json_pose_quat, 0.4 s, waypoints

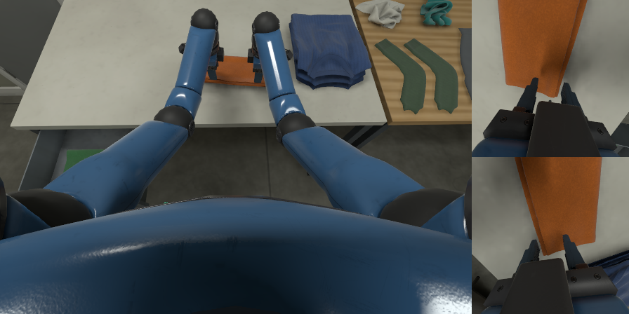R 687 -89 883, 17 -1 -98, 98 -9 17, 49. L 703 85 881, 17 -2 -98, -98 9 -17, 48. Base. Head 0 69. Camera 86 0 1525, 36 0 -93, 0 -100 0
{"right": {"position": [0.687, -0.089, 0.883], "rotation": [0.063, 0.736, 0.672, 0.060], "gripper": 0.049}, "left": {"position": [0.703, 0.085, 0.881], "rotation": [0.058, -0.671, 0.736, -0.065], "gripper": 0.048}, "base": [0.000, 0.000, 0.000], "head": [-0.002, 1.201]}

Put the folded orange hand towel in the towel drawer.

{"right": {"position": [0.685, -0.091, 0.842], "rotation": [0.064, 0.739, 0.668, 0.060]}, "left": {"position": [0.703, 0.084, 0.843], "rotation": [0.058, -0.668, 0.739, -0.065]}}
